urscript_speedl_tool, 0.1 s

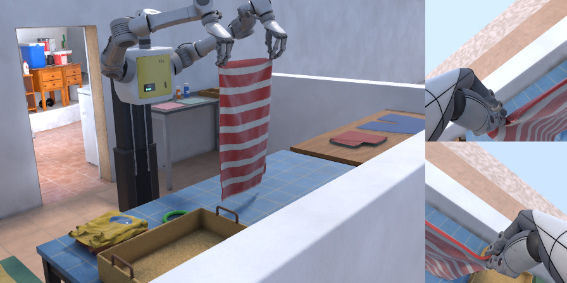R 32 157 1627, -10 99 10, 69 14 -71, 0, tips 17 42 135, 26 53 135, 7 55 136, -11 51 131. L 257 156 1847, -10 99 10, -69 -14 71, 0, tips 17 -44 134, 25 -55 136, 3 -55 135, -11 -51 131. Base. Camera 810, -1 28 96, 100 3 0

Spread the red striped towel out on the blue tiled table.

speedl(in_tool([0.003, -0.006, -0.005, 0.00, 0.00, 0.00]), a=5) # right
rq_move(255) # right
set_thumb([0.000, 0.000, -0.010]) # right
set_index([0.000, 0.000, 0.000]) # right
set_middle([0.000, 0.000, 0.000]) # right
set_ring([0.000, 0.000, 0.000]) # right
speedl(in_tool([-0.001, 0.006, -0.002, 0.00, 0.00, 0.00]), a=5) # left
rq_move(255) # left
set_thumb([0.000, 0.000, 0.000]) # left
set_index([0.000, 0.000, 0.000]) # left
set_middle([0.000, 0.000, 0.000]) # left
set_ring([0.000, 0.000, 0.000]) # left
set_base([0.003, -0.034, 0.00])
